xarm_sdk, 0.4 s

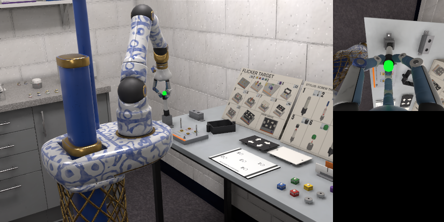R 417 372 177, 9 11 -99, 89 -45 3, 20, tips 0 -17 146, 16 9 145, -17 9 146. Base. Camera -596 -1386 712, 48 83 -29, 86 -52 -5
arm.set_servo_cartesian([417.3, 371.7, 176.9, 178.5, -8.1, 63.3])
arm.set_gripper_position(120)
arm.move_thumb(0.0, -16.8, 145.9)
arm.move_index(15.6, 8.7, 145.4)
arm.move_middle(-16.9, 9.4, 145.6)
base.move(0.0, 0.0, 0.0)

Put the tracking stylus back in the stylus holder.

arm.set_servo_cartesian([423.2, 377.0, 174.7, 179.6, -4.6, 63.1])
arm.set_gripper_position(32)
arm.move_thumb(0.0, 0.6, 136.8)
arm.move_index(-6.5, -2.9, 132.4)
arm.move_middle(5.2, -4.6, 131.5)
base.move(-0.2, -0.2, 0.0)
